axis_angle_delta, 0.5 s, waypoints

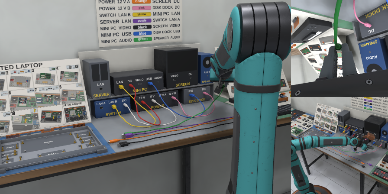R 629 -398 127, 62 -55 -56, 66 75 0, 10. Camera -426 499 415, 88 -42 -24, -44 -90 -4

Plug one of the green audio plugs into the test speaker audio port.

position: 7.0 -3.7 3.4; rotation: 0.00 -0.01 1.00 34.3; gripper: 0.0
